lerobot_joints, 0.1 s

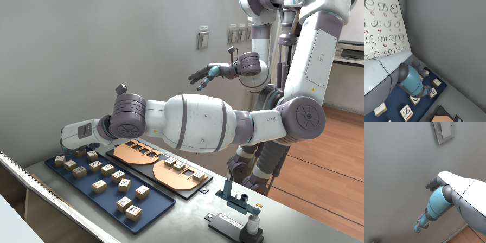R joints -9 11 -54 137 -75 -107 133, 335 -85 145, 82 -3 -58, -4 -100 0, 119, tips 21 -14 152, 30 130 154, 6 130 155. L joints 34 33 -16 77 66 -52 20, 795 297 71, 8 -66 -75, -99 -13 1, 19, tips 21 -30 153, 23 -86 155, 9 -55 93. Torso joints 568. Base. Camera 684 1030 474, -23 -88 -41, -97 23 4
{"right_j1.pos": -9.1, "right_j2.pos": 11.5, "right_j3.pos": -53.6, "right_j4.pos": 137.2, "right_j5.pos": -74.7, "right_j6.pos": -107.2, "right_j7.pos": 133.4, "right_grip.pos": 100, "right_thumb_x.pos": 21.3, "right_thumb_y.pos": -13.6, "right_thumb_z.pos": 151.9, "right_index_x.pos": 29.9, "right_index_y.pos": 129.6, "right_index_z.pos": 153.6, "right_middle_x.pos": 5.8, "right_middle_y.pos": 130.3, "right_middle_z.pos": 154.5, "left_j1.pos": 34.0, "left_j2.pos": 33.4, "left_j3.pos": -15.9, "left_j4.pos": 77.2, "left_j5.pos": 65.6, "left_j6.pos": -51.9, "left_j7.pos": 19.5, "left_grip.pos": 16, "left_thumb_x.pos": 21.4, "left_thumb_y.pos": -30.5, "left_thumb_z.pos": 153.3, "left_index_x.pos": 22.7, "left_index_y.pos": -85.5, "left_index_z.pos": 154.7, "left_middle_x.pos": 8.9, "left_middle_y.pos": -54.7, "left_middle_z.pos": 93.2, "t1.pos": 567.8, "forward.pos": 0.0, "left.pos": 0.0, "turn_left.pos": 0.0}

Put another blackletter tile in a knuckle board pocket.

{"right_j1.pos": -9.1, "right_j2.pos": 11.5, "right_j3.pos": -53.6, "right_j4.pos": 137.3, "right_j5.pos": -74.7, "right_j6.pos": -107.1, "right_j7.pos": 133.4, "right_grip.pos": 100, "right_thumb_x.pos": 21.2, "right_thumb_y.pos": -13.5, "right_thumb_z.pos": 151.9, "right_index_x.pos": 30.0, "right_index_y.pos": 129.5, "right_index_z.pos": 153.6, "right_middle_x.pos": 5.7, "right_middle_y.pos": 130.2, "right_middle_z.pos": 154.5, "left_j1.pos": 42.7, "left_j2.pos": 28.8, "left_j3.pos": -17.5, "left_j4.pos": 62.9, "left_j5.pos": 73.3, "left_j6.pos": -54.4, "left_j7.pos": 6.1, "left_grip.pos": 16, "left_thumb_x.pos": 21.5, "left_thumb_y.pos": -30.3, "left_thumb_z.pos": 153.3, "left_index_x.pos": 22.5, "left_index_y.pos": -85.0, "left_index_z.pos": 154.6, "left_middle_x.pos": 8.9, "left_middle_y.pos": -54.8, "left_middle_z.pos": 93.3, "t1.pos": 567.8, "forward.pos": 0.0, "left.pos": 0.0, "turn_left.pos": 0.0}
